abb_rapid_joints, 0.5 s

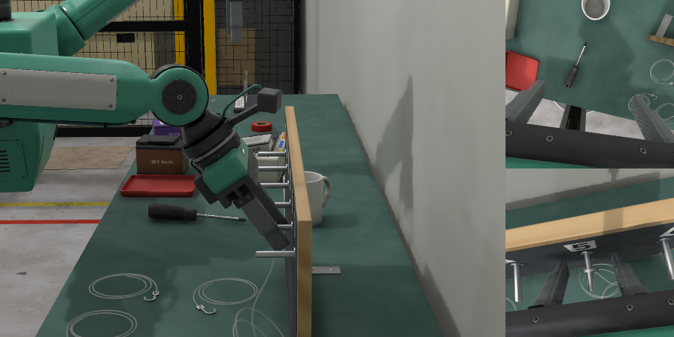R joints 35 109 -38 106 -83 50 -167, 507 -640 217, 57 -5 -82, -11 -99 -1, 55. L joints 124 15 -91 89 -57 98 -104, 501 -17 388, 0 0 -100, 0 -100 0, 110. Torso joints 607. Camera 392 -1612 576, 8 96 -27, 100 -9 -1
T_ROB_R: MoveAbsJ [34.7,108.7,-37.8,105.8,-82.7,50.2,-167.0], vmax, fine, tool0;
T_ROB_R: g_MoveTo 55.1;
T_ROB_L: MoveAbsJ [124.1,15.3,-91.0,89.5,-57.0,97.9,-103.7], vmax, fine, tool0;
T_ROB_L: g_MoveTo 110.0;
Set_torso [606.9];

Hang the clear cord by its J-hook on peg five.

T_ROB_R: MoveAbsJ [40.6,117.1,-42.7,110.6,-75.7,49.7,-170.3], vmax, fine, tool0;
T_ROB_R: g_MoveTo 101.3;
